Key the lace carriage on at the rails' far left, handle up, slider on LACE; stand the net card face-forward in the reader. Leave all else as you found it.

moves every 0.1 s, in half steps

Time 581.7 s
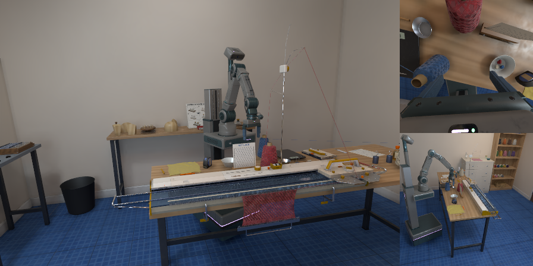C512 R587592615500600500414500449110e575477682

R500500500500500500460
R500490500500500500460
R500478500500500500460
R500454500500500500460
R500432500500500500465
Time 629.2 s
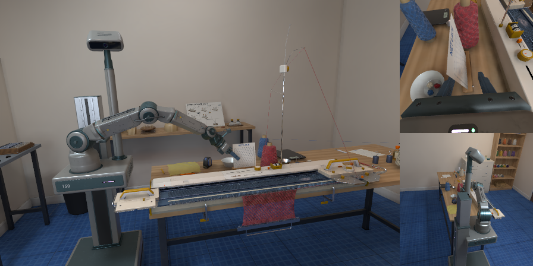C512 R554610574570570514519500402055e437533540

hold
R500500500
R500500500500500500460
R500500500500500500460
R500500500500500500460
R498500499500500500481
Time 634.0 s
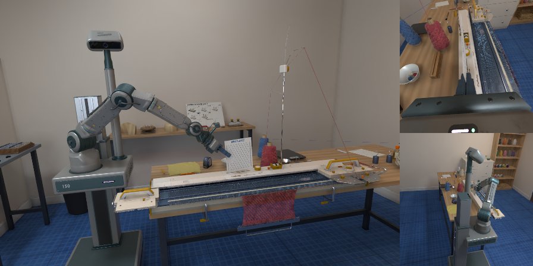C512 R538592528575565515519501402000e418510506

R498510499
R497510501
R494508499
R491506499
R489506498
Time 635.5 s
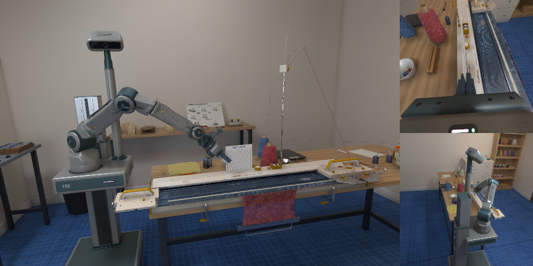C512 R538599528570570514519501402000e421514505

R500504500
hold
hold
R500500500
hold
R500500500500500500540
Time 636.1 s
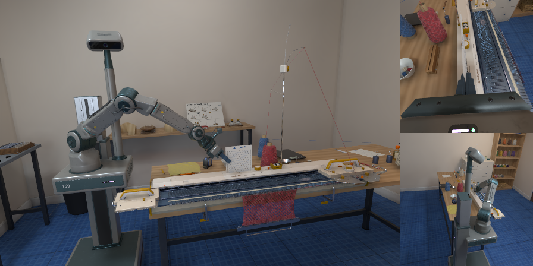C512 R538600528570570514519501402000e421515505

R500498500500500500540
R500498500500500500540
R500500500500500500520
R498500499
R489496498
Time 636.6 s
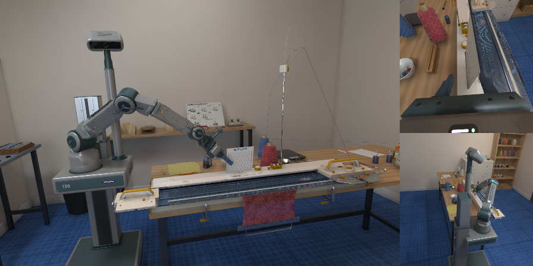C512 R538600528570570514519501402060e422515505

R477492496
R457484491
R438476487
R423458485
R413446486
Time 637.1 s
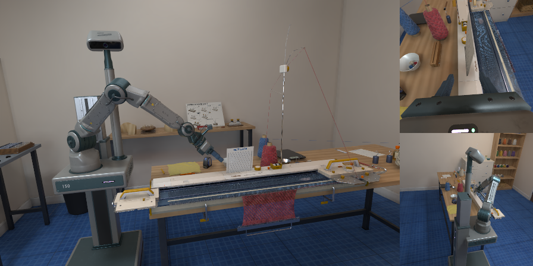C512 R524593525570570514518501402060e413504505

R410438484
R412436483
R431448487500498500500
R454466492
R479484497
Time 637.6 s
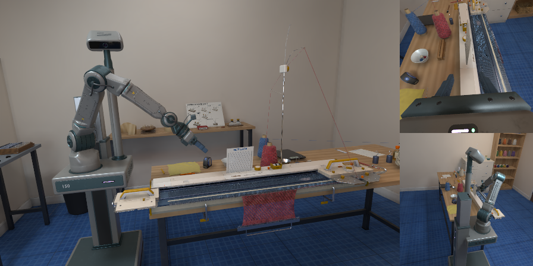C512 R507580522571569514519501402060e394489502

hold
hold
R500500500
hold
hold
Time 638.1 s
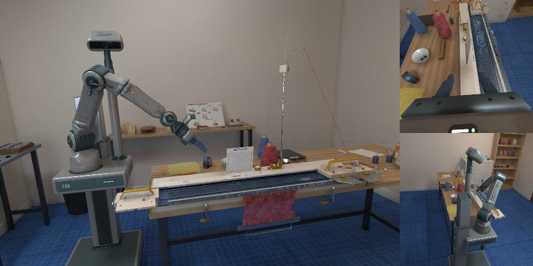C512 R506580522570570514519501402060e393489501

hold
hold
hold
hold
hold
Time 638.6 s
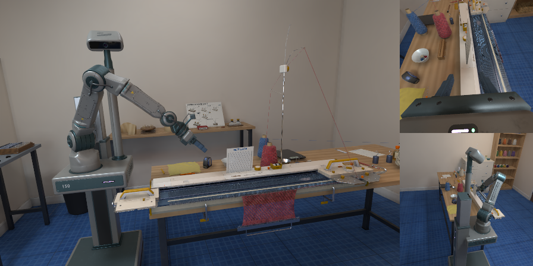C512 R506580522570570514519501402060e393489501

done
